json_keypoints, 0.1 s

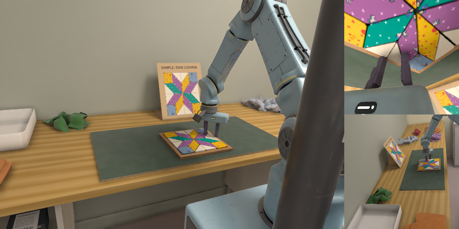R 550 -61 35, 0 0 -100, 71 70 0, 34. Base. Camera -214 424 405, 87 -37 -32, -38 -92 4
{"arm": {"points": [550.1, -61.0, 155.5, 530.9, -80.0, 35.5, 569.4, -42.4, 35.4]}, "base": [0.0, 0.0, 0.000]}

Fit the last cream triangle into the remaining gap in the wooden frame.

{"arm": {"points": [550.0, -60.9, 158.6, 530.5, -80.3, 38.7, 569.7, -42.0, 38.6]}, "base": [0.0, 0.1, 0.000]}
